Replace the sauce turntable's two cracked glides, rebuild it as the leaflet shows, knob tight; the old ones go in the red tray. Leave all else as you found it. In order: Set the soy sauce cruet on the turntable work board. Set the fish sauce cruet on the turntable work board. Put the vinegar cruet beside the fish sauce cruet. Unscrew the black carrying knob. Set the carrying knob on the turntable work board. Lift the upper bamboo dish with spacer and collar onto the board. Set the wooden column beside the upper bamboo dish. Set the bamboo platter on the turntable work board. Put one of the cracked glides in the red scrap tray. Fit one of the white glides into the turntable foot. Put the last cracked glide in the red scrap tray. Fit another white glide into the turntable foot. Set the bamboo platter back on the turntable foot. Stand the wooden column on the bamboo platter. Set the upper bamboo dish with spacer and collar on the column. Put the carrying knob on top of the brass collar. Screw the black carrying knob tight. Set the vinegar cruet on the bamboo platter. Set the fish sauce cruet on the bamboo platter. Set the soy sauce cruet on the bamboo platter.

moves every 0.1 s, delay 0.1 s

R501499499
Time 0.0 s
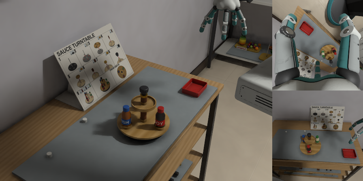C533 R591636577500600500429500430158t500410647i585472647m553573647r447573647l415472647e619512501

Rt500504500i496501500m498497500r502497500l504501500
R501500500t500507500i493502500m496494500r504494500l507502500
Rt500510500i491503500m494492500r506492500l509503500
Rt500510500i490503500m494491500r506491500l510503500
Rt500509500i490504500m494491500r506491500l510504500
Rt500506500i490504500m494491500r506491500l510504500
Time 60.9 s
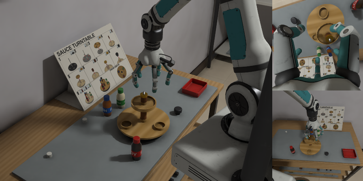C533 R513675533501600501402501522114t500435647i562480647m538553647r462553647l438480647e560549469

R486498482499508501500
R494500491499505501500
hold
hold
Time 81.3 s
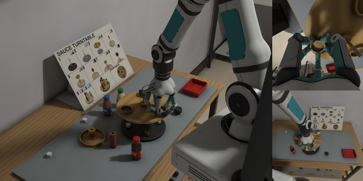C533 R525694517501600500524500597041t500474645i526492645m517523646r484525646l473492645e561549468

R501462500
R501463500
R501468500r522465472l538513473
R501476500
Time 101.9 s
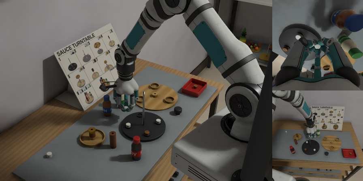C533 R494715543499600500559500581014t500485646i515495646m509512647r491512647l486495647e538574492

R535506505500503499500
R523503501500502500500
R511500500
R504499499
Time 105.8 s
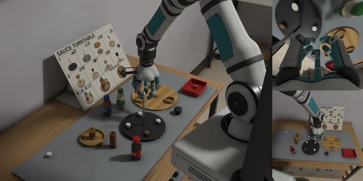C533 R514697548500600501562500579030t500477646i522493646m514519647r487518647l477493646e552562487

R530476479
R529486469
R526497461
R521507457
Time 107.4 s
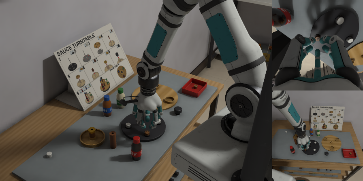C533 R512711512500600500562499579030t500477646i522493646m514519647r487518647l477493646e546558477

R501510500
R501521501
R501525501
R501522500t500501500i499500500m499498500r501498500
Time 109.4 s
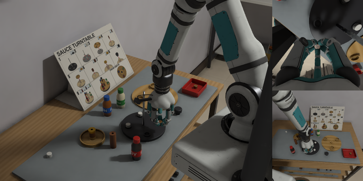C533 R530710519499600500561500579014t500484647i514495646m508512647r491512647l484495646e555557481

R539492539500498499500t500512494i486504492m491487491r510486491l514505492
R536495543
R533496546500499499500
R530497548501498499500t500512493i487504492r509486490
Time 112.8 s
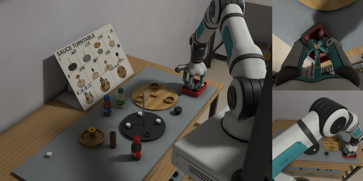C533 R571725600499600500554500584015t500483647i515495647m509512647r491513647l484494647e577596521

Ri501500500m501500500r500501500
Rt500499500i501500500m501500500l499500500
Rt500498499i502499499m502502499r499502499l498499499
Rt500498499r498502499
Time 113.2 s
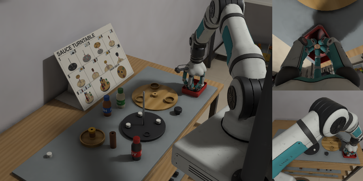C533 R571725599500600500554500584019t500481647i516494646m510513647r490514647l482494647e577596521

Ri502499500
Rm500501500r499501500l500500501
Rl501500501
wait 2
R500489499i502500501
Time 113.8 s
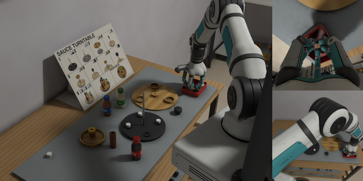C533 R571725599499600500554500584022t500480646i517494646m511515646r489516646l482493647e577596521

R500477498t500498501i504499501m502502501r499502501l498500500
R498465497t500497500i504499500m503504500r498503500l496499499
R494457494l496499500
R488455490
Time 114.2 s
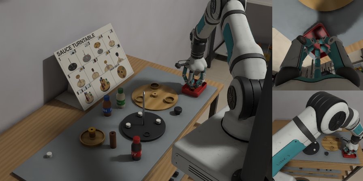C533 R571714599499600500554500584026t500478647i521493647m512517646r488517647l480493646e576587517

R482458485
R475464480499501500500
R470469476
R464475473
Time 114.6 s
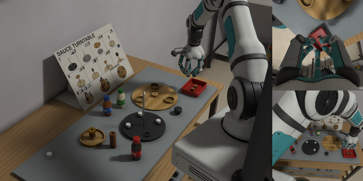C533 R562697592500600500554500584030t500477646i522493646m514519646r487519646l478492646e572574508

R461479470500501500500
R459484468
R458488467
R457492467499501500500
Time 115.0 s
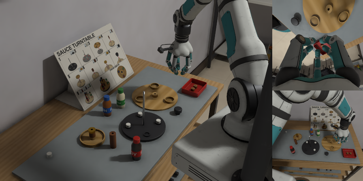C533 R545689579500600501555500583030t500477646i522493646m514519646r487519646l478492646e565565498

R457495467
R458498467
R458499466500501501500
R457500466
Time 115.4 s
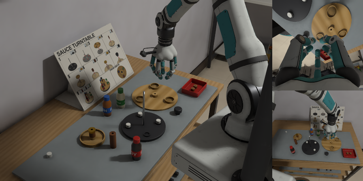C533 R526688564500600500556500583030t500477646i522493646m514519646r487519646l478492646e558561490

R457502467
R458504468
R458504467499501500500
R458505467
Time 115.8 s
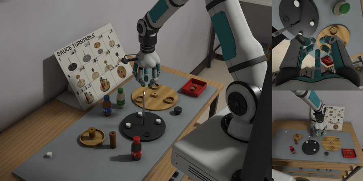C533 R507689550500600500557500582030t500477646i522493646m514519646r487519646l478492646e550561484

R458506468500501501500
R459507468
R459508468
R459509468
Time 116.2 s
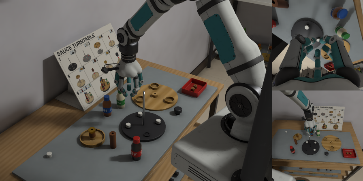C533 R489692535500600500558500581030t500477646i522493646m514519646r487519646l478492646e541562480

R459509468499501501500
R459509468
R459510468500501500500
R459510468
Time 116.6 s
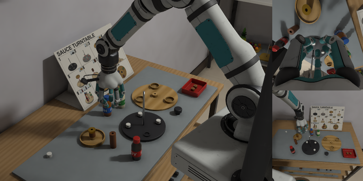C533 R470696521500600500559500581030t500477646i522493646m514519646r487519646l478492646e531567475

R459511468500501501500
R459511469
R460512469
R460512469500501501500
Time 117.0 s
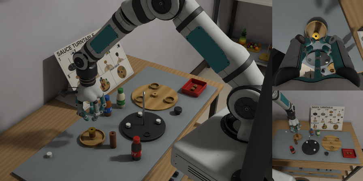C533 R452702507500600500560500580030t500477646i522493646m514519646r487519646l478492646e520574470

R460512468
R460513468
R460513469
R461513470499501501500
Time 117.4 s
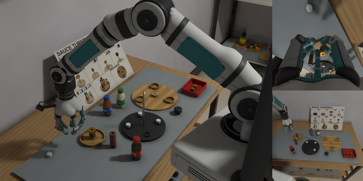C533 R434708493500600500561499580030t500477646i522493646m514519646r487519646l478492646e510585464

R464512472
R472510478
R482506485
R492502493
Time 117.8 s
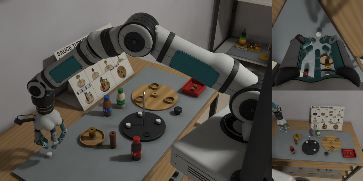C533 R419713482500600500561500579030t500477646i522493646m514519646r487519646l478492646e503596460

hold
hold
hold
R501499500
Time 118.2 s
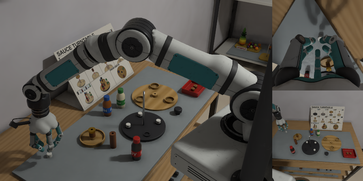C533 R418714481500600500561501579030t500477646i522493646m514519646r487519646l478492646e503596460

R501500500
R501505502501501500500
R501512505
R501520506
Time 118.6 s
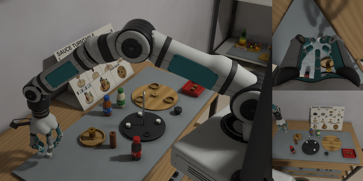C533 R418717482500600500562500578030t500477646i522493646m514519646r487519646l478492646e502599460

R500524506
R500519504500500500500
R501512501t500501500i499501500m499499500r501499500l501501500
R502505500t500504500i496502500m497497500r502496500l504502500
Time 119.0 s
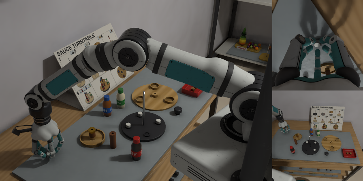C533 R417725483500600500562500578030t500477646i522493646m514519646r487518646l478493647e500605461

R502503499
Rt500504500i496501500m497496500r503496500l505502500
Rt500504500i495501500m498496500r503496500l505502500
Rt500504500i495501500m498496500r503496500l505502500
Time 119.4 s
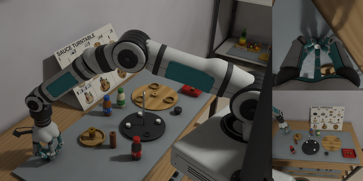C533 R417726483500600500562500578020t500482646i517494647m511515646r489514647l483495647e500606461

Rt500504500i495501500m497496500r503496500l505502500
Rt500500499i499500500m499499500r501499500l502500500
Rt500504498i493502496m496495497r504494496l507502496
R503500501t500508495i488504492m493490493r508490492l513504492
Rt500511494i484505490m491487490r510487490l516505489
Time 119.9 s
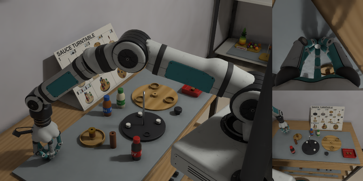C533 R418726483500600500562500578016t500484646i516495647m510513647r491512647l485495647e500606461

Rm491488491r509488491l515505490
Rl514505491
Rt500509495m492489492
hold
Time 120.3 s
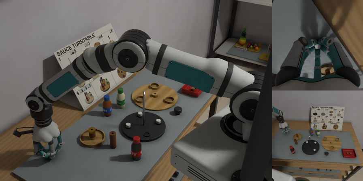C533 R418726483500600500562500578014t500485646i515495646m509512646r491512646l486495646e500606461

R504495501
R507488502
R516483505
R530481508
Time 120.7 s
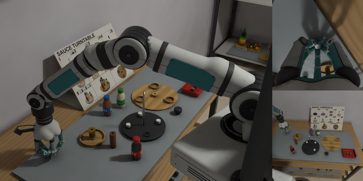C533 R421723485500600500562500578014t500485646i515495646m509512646r491512646l486496646e502600462

R541481511
R546480511
R547481510
R548481510
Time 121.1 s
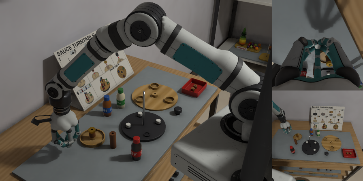C533 R440715489499600500562500578014t500485646i515495646m509512646r491512646l486496646e511583464

R548482509
R549483508
R550486508
R550487508
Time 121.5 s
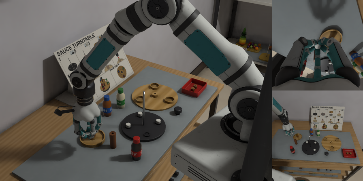C533 R460708493499600500562500578014t500485646i515495646m509512646r491512646l486496646e523569466

R550490509
R550494511
R550499512
R550504514
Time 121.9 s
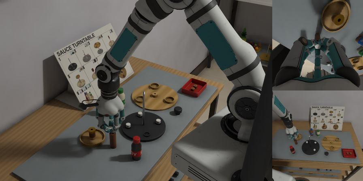C533 R482705498499600500562500578014t500485646i515495646m509512646r491512646l486496646e534561467

R549509516i485506491m492488492r507488492l514504492
R547513517
R544516518
R541517519
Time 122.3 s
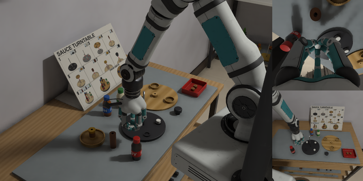C533 R502711506499600500562500578014t500484646i515495646m509512646r491512646l486495646e541560474

R534516517
R524511513
R515506507
R507502503
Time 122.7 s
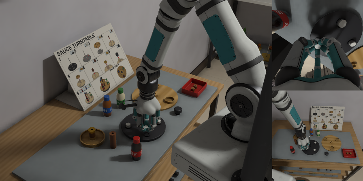C533 R512716512500600500562500578014t500484646i515495646m509512646r491512646l486495646e543562480

hold
hold
hold
R500506499
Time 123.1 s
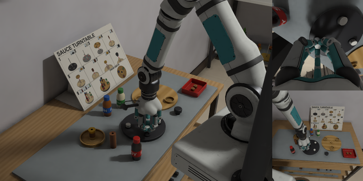C533 R513717512500600500562500578014t500484646i515495646m509512646r491512646l486495646e543562480

R500512499500500499500
R500512499
R500509499
R500507499
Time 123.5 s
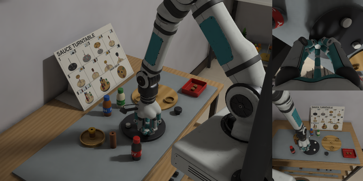C533 R512722512501600500562499578014t500484646i515495646m509512646r491512646l486495646e540565483

R501505500
Rm493488492r508489492
R501502500
hold
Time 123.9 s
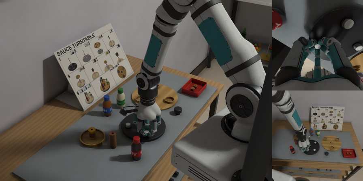C533 R512723512501600500562499578014t500484646i515495646m509512646r491512646l486495646e539566483

hold
Rt500505498i492503496m496494497r504494497l507502497
Rt500499500i499500500m499500500r500499500l501500500
R501501500i501500500m500501500r500501500l499500500
Rr499500500
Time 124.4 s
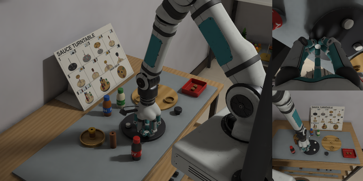C533 R512723512501600500562499578017t500483646i517494647m510514647r491513647l486495646e539566483

Rt500499499i500500499m500500499r499501499l499500500
R502501500i501500499m500500499l498499500
Rt500495500i504498499m503503499r497504499l494498500
Ri505498499m503505499r497505500l491497501
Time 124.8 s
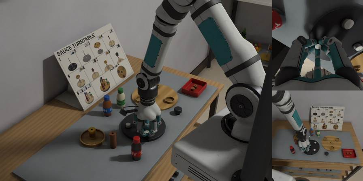C533 R512723512501600500562499578020t500481645i518494646m511515646r490514646l485495645e539566484

Rt500496501i504498500m503504500l490497502
Ri502499501r498503501l495499502
Rl499500501
Rm500500501
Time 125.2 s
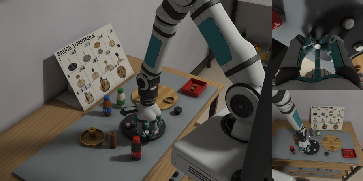C533 R512723512501600500562499578029t500477646i522492647m514519646r487518646l477492647e539566484

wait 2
R501490500
R502479500t500498500i502500500m501502500r499502500l499500500
R508468498500498500500t500494500i505499500m503505500r496505500l495499500
R515461497500495500500t500491500i508498500m505507500r495507500l492498500
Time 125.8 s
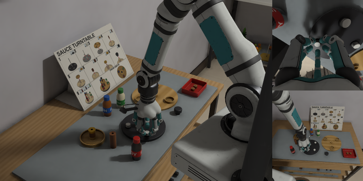C533 R513717512501600501562499579031t500477646i523492647m514519647r486519646l477493647e544561479

R522461501500494500500t500489500i510497500m506509500r493509500l490497500
R528466507499494500500t500491500i510497500m506508500r494508500l491497500
R531477518499494500500t500494500i507498500
R532487528500494500500
